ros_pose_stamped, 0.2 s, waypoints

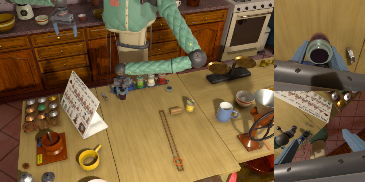R 612 -192 578, 0 0 -100, 0 -100 0, 110. L 516 109 96, 0 0 -100, 28 -96 0, 53. Base. Camera 1821 592 1297, -73 -21 -65, -27 96 0
right_pose: {position: {x: 0.6124, y: -0.1915, z: 0.5781}, orientation: {x: 1.000, y: 0.000, z: -0.001, w: 0.001}}
right_gripper: {position: 0.1100}
left_pose: {position: {x: 0.5159, y: 0.1091, z: 0.0959}, orientation: {x: 0.990, y: 0.141, z: 0.002, w: 0.000}}
left_gripper: {position: 0.0533}
base: {forward: 0.0000, left: 0.0000, turn_left: 0.000}

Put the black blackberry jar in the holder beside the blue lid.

right_pose: {position: {x: 0.6128, y: -0.1918, z: 0.5776}, orientation: {x: 1.000, y: 0.000, z: -0.002, w: 0.001}}
left_pose: {position: {x: 0.4641, y: 0.0725, z: 0.1067}, orientation: {x: 0.983, y: 0.185, z: 0.002, w: 0.000}}
left_gripper: {position: 0.0432}
